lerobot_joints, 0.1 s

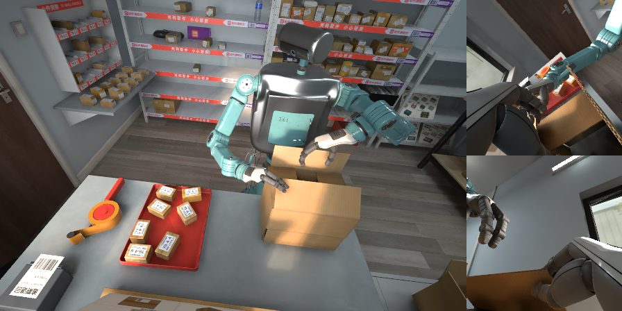R joints 33 24 -19 94 113 -27 -36, 579 -91 270, 34 91 -25, 61 -1 79, 0, tips 16 41 123, 21 54 126, 5 54 125. L joints 93 21 -61 80 99 -78 -21, 505 11 331, 2 -10 -99, -17 98 -10, 78, tips 15 -1 125, 21 -93 126, 4 -94 125. Torso joints 360. Base. Camera 1052 -253 797, -75 -2 -66, -8 99 6
{"right_j1.pos": 32.8, "right_j2.pos": 23.8, "right_j3.pos": -19.2, "right_j4.pos": 94.1, "right_j5.pos": 112.9, "right_j6.pos": -26.9, "right_j7.pos": -36.1, "right_grip.pos": 0, "right_thumb_x.pos": 16.5, "right_thumb_y.pos": 41.3, "right_thumb_z.pos": 123.4, "right_index_x.pos": 20.6, "right_index_y.pos": 53.9, "right_index_z.pos": 126.1, "right_middle_x.pos": 4.8, "right_middle_y.pos": 53.7, "right_middle_z.pos": 124.9, "left_j1.pos": 93.5, "left_j2.pos": 21.3, "left_j3.pos": -60.6, "left_j4.pos": 80.3, "left_j5.pos": 99.2, "left_j6.pos": -78.3, "left_j7.pos": -21.0, "left_grip.pos": 81, "left_thumb_x.pos": 15.1, "left_thumb_y.pos": -1.1, "left_thumb_z.pos": 124.7, "left_index_x.pos": 21.1, "left_index_y.pos": -93.4, "left_index_z.pos": 125.7, "left_middle_x.pos": 4.2, "left_middle_y.pos": -93.9, "left_middle_z.pos": 125.2, "t1.pos": 360.2, "forward.pos": 0.0, "left.pos": 0.0, "turn_left.pos": 0.0}

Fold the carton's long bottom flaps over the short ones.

{"right_j1.pos": 32.4, "right_j2.pos": 22.7, "right_j3.pos": -18.2, "right_j4.pos": 92.7, "right_j5.pos": 113.8, "right_j6.pos": -28.8, "right_j7.pos": -38.6, "right_grip.pos": 0, "right_thumb_x.pos": 16.5, "right_thumb_y.pos": 61.3, "right_thumb_z.pos": 114.4, "right_index_x.pos": 19.3, "right_index_y.pos": 30.4, "right_index_z.pos": 114.5, "right_middle_x.pos": 4.5, "right_middle_y.pos": 46.9, "right_middle_z.pos": 121.4, "left_j1.pos": 91.6, "left_j2.pos": 24.9, "left_j3.pos": -59.7, "left_j4.pos": 88.7, "left_j5.pos": 94.6, "left_j6.pos": -71.3, "left_j7.pos": -9.3, "left_grip.pos": 84, "left_thumb_x.pos": 15.2, "left_thumb_y.pos": 0.9, "left_thumb_z.pos": 124.4, "left_index_x.pos": 21.1, "left_index_y.pos": -94.1, "left_index_z.pos": 125.5, "left_middle_x.pos": 4.2, "left_middle_y.pos": -94.2, "left_middle_z.pos": 125.2, "t1.pos": 359.8, "forward.pos": -0.3, "left.pos": 0.1, "turn_left.pos": 0.0}
